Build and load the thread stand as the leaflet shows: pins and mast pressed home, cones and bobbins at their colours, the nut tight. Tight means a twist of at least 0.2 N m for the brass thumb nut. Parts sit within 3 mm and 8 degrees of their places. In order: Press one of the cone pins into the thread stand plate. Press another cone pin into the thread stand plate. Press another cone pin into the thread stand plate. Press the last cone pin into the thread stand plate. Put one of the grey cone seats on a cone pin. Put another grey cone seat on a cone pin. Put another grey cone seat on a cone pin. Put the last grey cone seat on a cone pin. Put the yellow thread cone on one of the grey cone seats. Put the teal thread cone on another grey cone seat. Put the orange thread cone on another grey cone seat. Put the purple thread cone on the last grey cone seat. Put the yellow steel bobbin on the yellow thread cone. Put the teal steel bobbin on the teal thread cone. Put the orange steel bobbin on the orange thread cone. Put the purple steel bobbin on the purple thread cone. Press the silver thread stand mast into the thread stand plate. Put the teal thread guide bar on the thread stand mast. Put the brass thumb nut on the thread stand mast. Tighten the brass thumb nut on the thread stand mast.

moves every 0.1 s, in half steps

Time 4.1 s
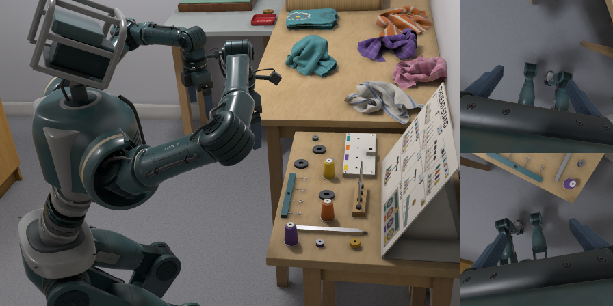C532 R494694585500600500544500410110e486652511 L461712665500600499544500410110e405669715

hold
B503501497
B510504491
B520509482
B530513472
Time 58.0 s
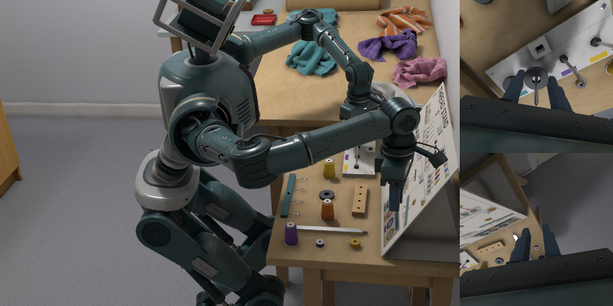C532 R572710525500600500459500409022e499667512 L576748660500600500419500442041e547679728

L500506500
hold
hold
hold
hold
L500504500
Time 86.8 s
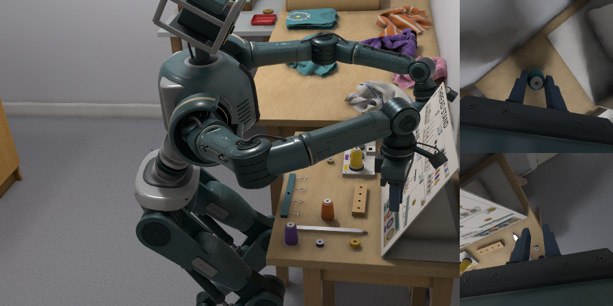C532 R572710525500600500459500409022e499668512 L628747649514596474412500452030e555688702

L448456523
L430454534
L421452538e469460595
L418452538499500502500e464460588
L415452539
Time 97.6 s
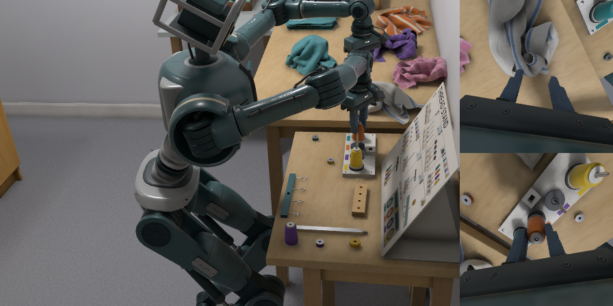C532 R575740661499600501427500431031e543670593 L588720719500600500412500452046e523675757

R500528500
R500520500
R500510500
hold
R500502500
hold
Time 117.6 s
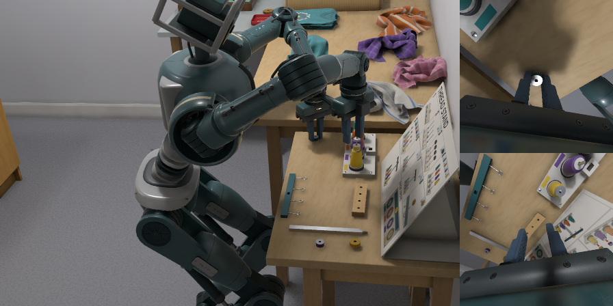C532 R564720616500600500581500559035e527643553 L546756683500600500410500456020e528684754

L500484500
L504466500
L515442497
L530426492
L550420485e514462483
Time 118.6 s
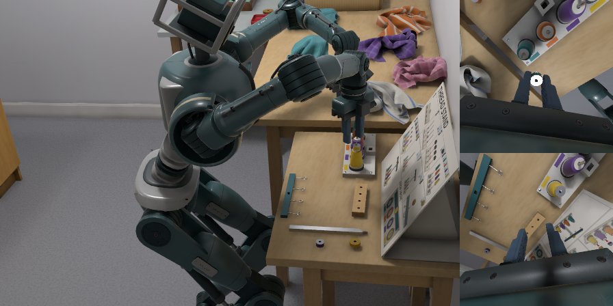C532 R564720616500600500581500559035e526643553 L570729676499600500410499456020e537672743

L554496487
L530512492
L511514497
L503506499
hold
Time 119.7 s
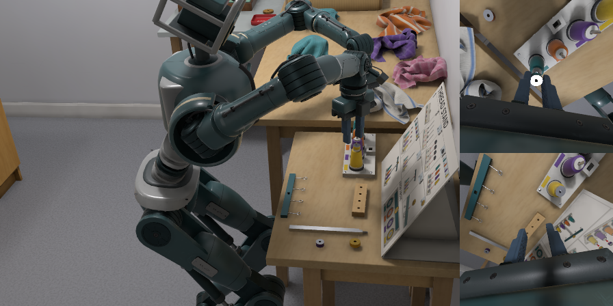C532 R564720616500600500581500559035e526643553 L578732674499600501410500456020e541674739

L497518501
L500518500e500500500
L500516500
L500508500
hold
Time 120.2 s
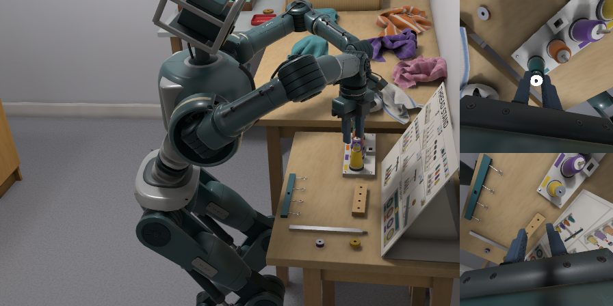C532 R564720616500600500581500559035e526643553 L578736674500600501410500456020e541675739

hold
L500500500499500502515
hold
L500500500500500500500
hold
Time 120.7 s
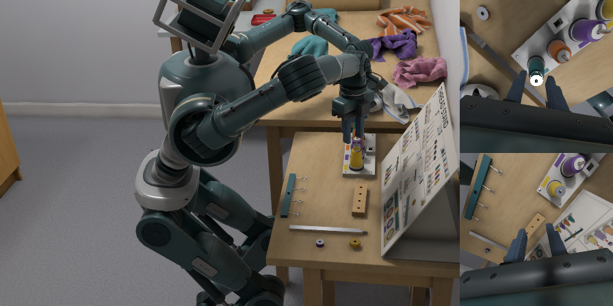C532 R564720616500600500581500559035e526643553 L578736674499600500410499456035e541675739

hold
hold
L502486501
L507468500
L525454496
L547454495
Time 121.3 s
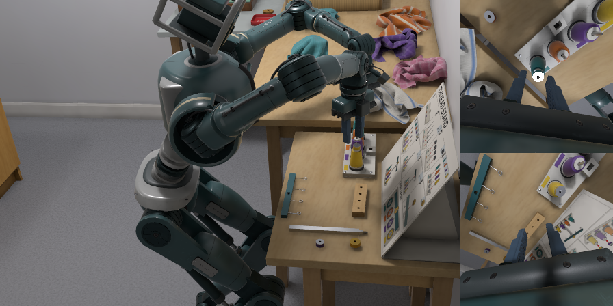C532 R564720616500600500581500559035e526643553 L580730674499600500410499456035e541673738

L574478492
L593508491501500498500
L596534490e533516443
L588546491e532522440
L576556493e526530446
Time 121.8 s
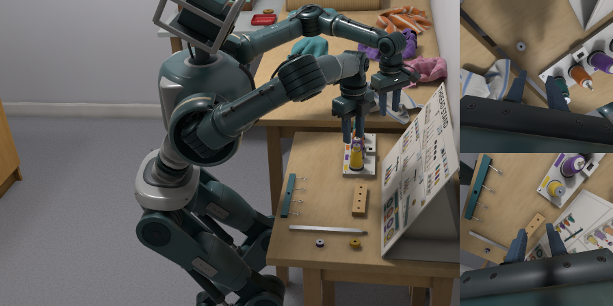C532 R564720616500600500581500559035e526643553 L602733671499600500410499456035e549675724

L561564494e523538451
L544568495e513536466
L530566496
L515552497
L505536499
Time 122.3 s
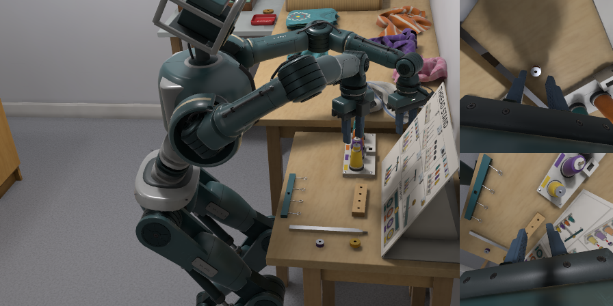C532 R564720616500600500581500559035e526643553 L613749670499600500410499456035e553684714

L502518501
hold
L500500500
hold
L500502500
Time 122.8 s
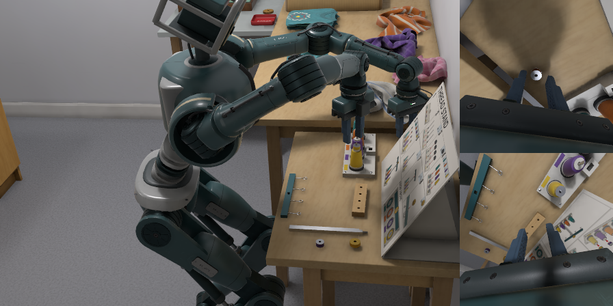C532 R564720616500600500581500559035e526643553 L613751670500600500410500456035e553685714

L500510500
L500518500
L499522502
L497520501498500499481
L500512500
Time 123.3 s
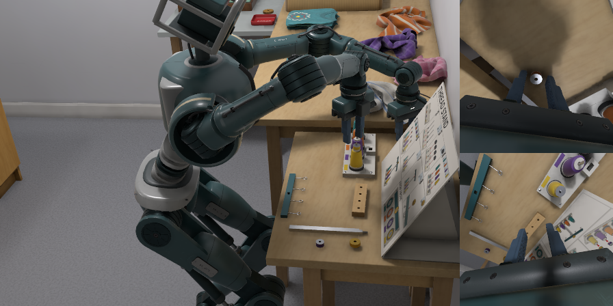C532 R564720616500600500581500559035e526643553 L613755670500600500410500456034e553688715

L500504500
L500502500
hold
hold
L498488499500500500494
L496472500
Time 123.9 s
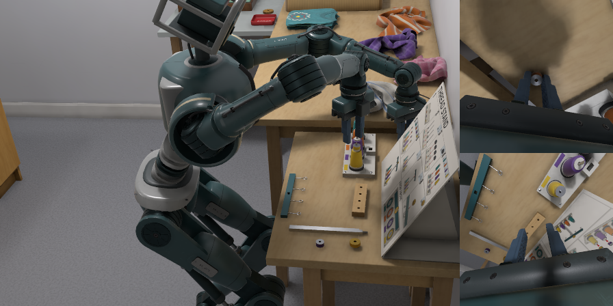C532 R564720616500600500581500559035e526643553 L612755670500600499410500456020e553688715

L486450497
L470440492e493460521
L451436486
L432436482
L421442480
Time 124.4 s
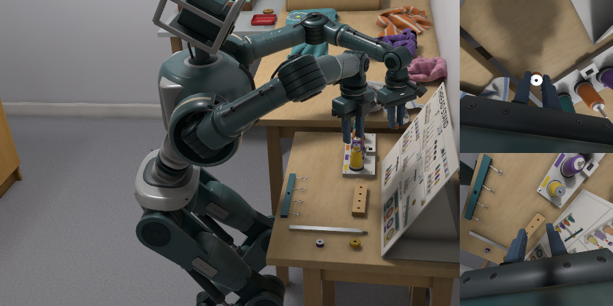C532 R564720616500600500581500559035e526643553 L602740667501600499410501456020e550678722

L420448479
L418456478e484468523
L421460478
L426470481
L434482483
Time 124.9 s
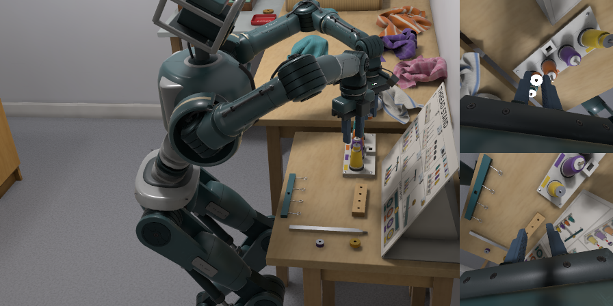C532 R564720616500600500581500559035e526643553 L582728662501600500410501456020e546671729

L456500489
L477512492
L490512497
hold
L500500500
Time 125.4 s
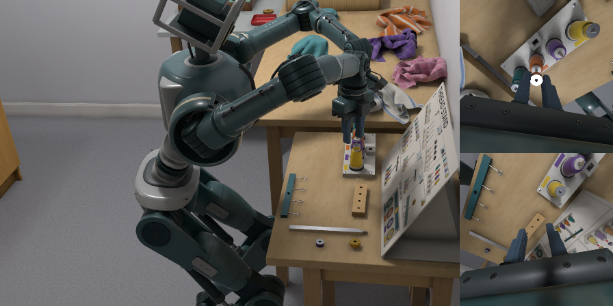C532 R564720616500600500581500559035e526643553 L575729660500600500410500456020e545671730

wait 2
L500504500
L500510500
L500514500
L500518500
L500520500
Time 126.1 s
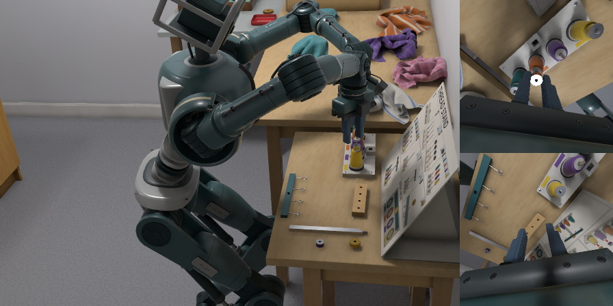C532 R564720616500600500581500559035e526643553 L575732660500600500410500456020e546672730

L500520500
L500518500
L497516501e499500502
hold
L500502500
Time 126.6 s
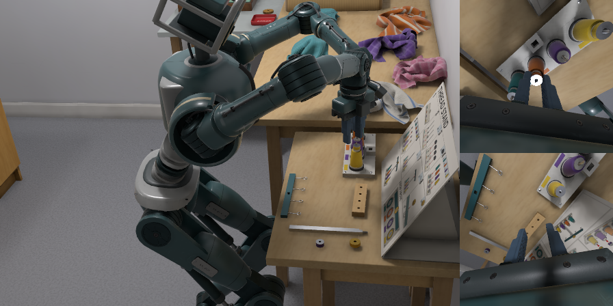C532 R564720616500600500581500559035e526643553 L575736660501600500410501456020e546673730

hold
hold
L500502500498500499514
hold
L500502500500500500500
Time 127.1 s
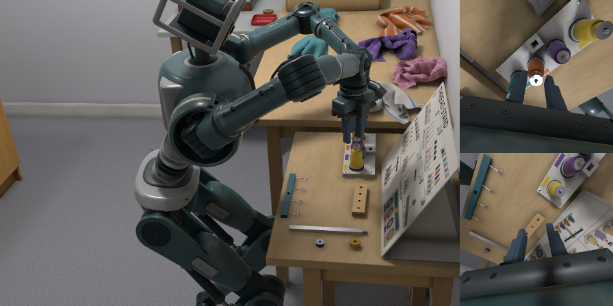C532 R564720616500600500581500559035e526643553 L575736660501600499410500456030e546674730

hold
hold
hold
R492504486502492501500 L500484500
R484510468503480502500 L496466502
R473522446506466506500 L486444508
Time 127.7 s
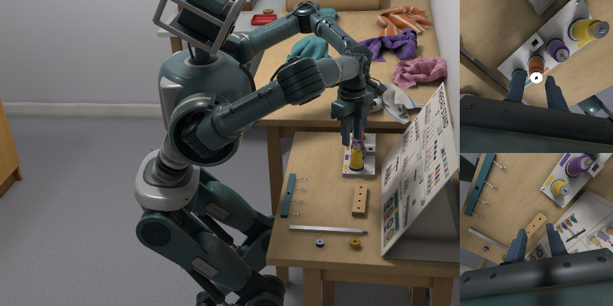C532 R563721612499600501577500564035e525644549 L575733660501600499410500456034e545672730

R463532431507454508500 L472432516
R456540420507448511500 L452430528
R454544411507444511500 L434436536502500501500e463466541
R453546409507442511500 L421448545
R451546408505442512500e452544431 L415460548
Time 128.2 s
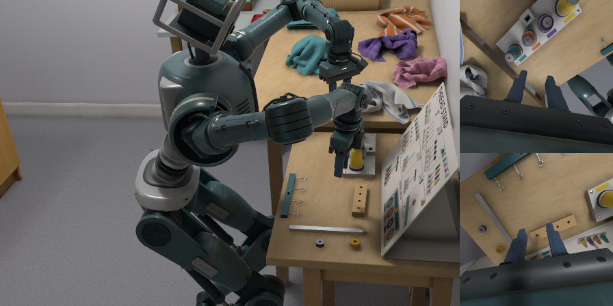C532 R553730593490599505544500590035e516657528 L563717667501600500410501456034e537665740

R453546409504442514500e454540444 L421470545
R453546409502440513500e453550445 L432474539501500503500
R456546408499442513500e454556451 L449482529
R458544409498444512500e455560458 L467488518
R462542416499450511500e454554464 L484496507
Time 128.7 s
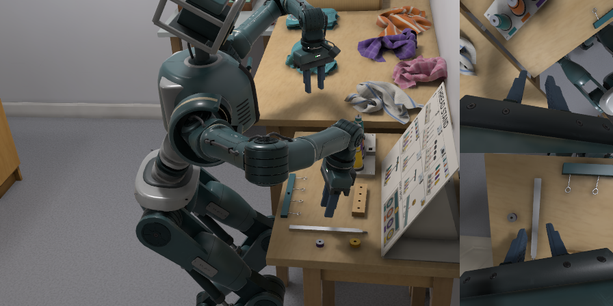C532 R540744565476597497487500599035e503670513 L545710677500600500410500456034e527664750

R467540428497456510500
R476532449498468508500
R486522469498480503500
R495512485
hold
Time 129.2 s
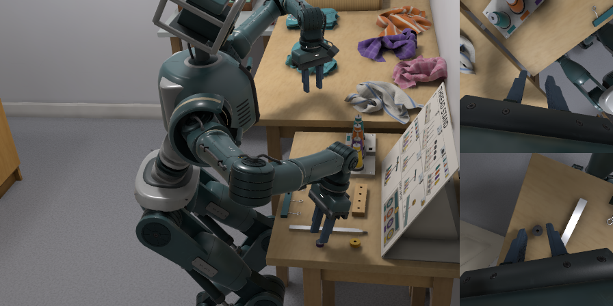C532 R534751553473596489462500593035e496677509 L544710677500600500410500456034e527664750

hold
hold
R500510500
R499522502
R499524502e506518501
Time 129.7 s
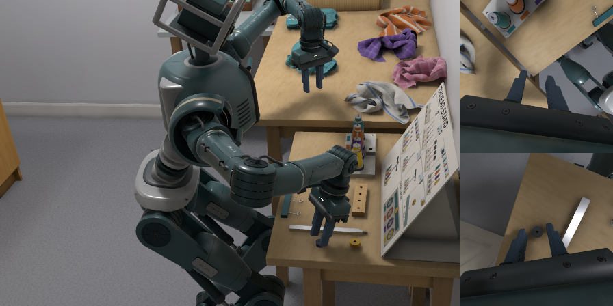C532 R534754553473596489462500593035e497677509 L544710677500600500410500456034e527664750

R500520500500500500481e504520500
R500514500
R500506500
R500502500
L499500502
hold
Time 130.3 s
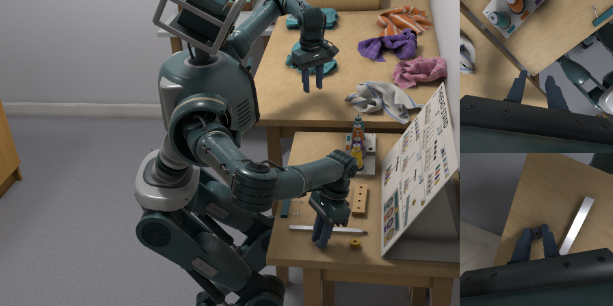C532 R534756553473596489462500593020e497680509 L544710677500600500410500456034e527664750

R500500500500500500494
hold
hold
R503488506
R508474518
R516468544
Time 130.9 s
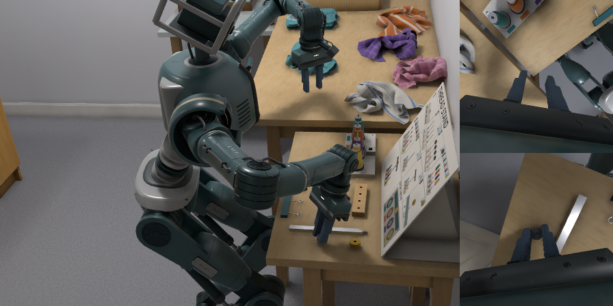C532 R535754555473596489462500593020e498679510 L544710677500600500410500456034e527664750

R527468566
R535468584499500502500
R539468594
R539468596e581472567
R539470596
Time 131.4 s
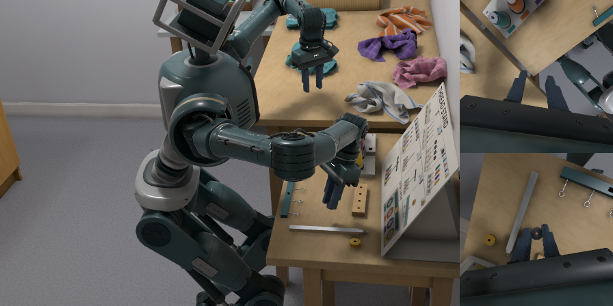C532 R544744580472595488462500593020e518673523 L544710677500600500410500456034e527664750

R541470597
R541470597
R541470597
R541470597
R539470596
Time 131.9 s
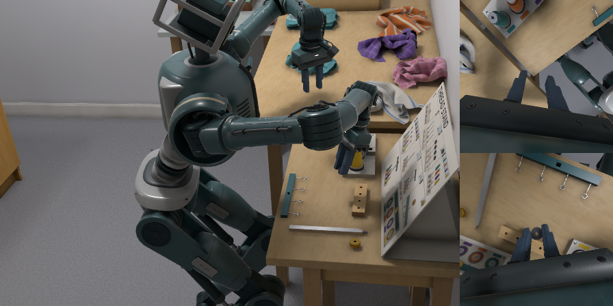C532 R555736607472595489462500593020e535669544 L544710677500600500410500456034e527664750

R539470596498500499500e538484595
R541470597
R541470597
R539474596
R539478594
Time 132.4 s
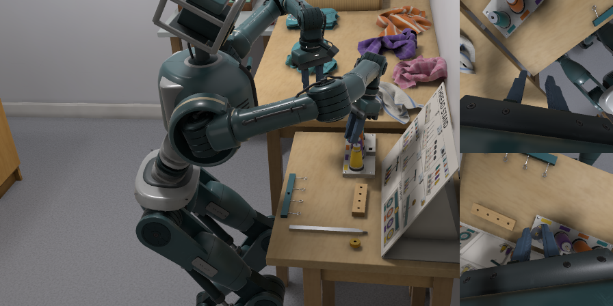C532 R566729633472595488462500593020e543667571 L544710677500600500410500456034e527664750

R537486585
R531494575501500498500
R522508550
R515516527
R507514511
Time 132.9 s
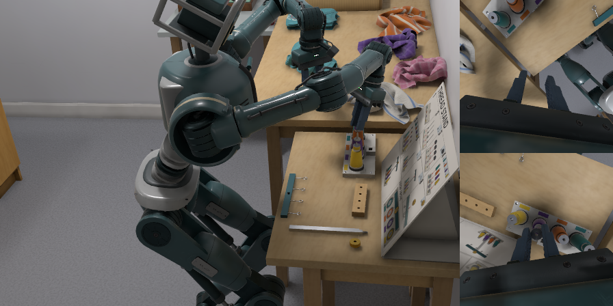C532 R571729647472595489462500593020e544670591 L544710677500600500410500456034e527664750

hold
hold
hold
R498506496502500501500
R496514495
R498518496
